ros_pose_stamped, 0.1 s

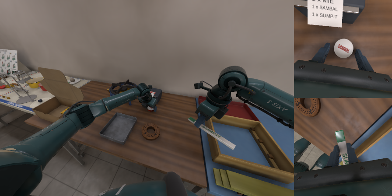R 427 -139 162, 3 11 -99, 76 -65 -5, 21. L 622 108 24, 38 -13 -92, -34 -94 -1, 70. Base. Head 13 37. Camera 114 19 493, 78 17 -60, 22 -98 0
right_pose: {position: {x: 0.4269, y: -0.1392, z: 0.1615}, orientation: {x: -0.909, y: -0.414, z: -0.036, w: 0.046}}
right_gripper: {position: 0.0214}
left_pose: {position: {x: 0.6215, y: 0.1083, z: 0.0240}, orientation: {x: 0.964, y: -0.171, z: 0.203, w: 0.031}}
left_gripper: {position: 0.0698}
base: {forward: 0.0000, left: 0.0000, turn_left: 0.000}
head: {pan: 0.220, tilt: 0.640}

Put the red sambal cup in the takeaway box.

right_pose: {position: {x: 0.4270, y: -0.1390, z: 0.1614}, orientation: {x: -0.909, y: -0.414, z: -0.036, w: 0.046}}
right_gripper: {position: 0.0197}
left_pose: {position: {x: 0.6225, y: 0.1078, z: 0.0222}, orientation: {x: 0.963, y: -0.171, z: 0.204, w: 0.031}}
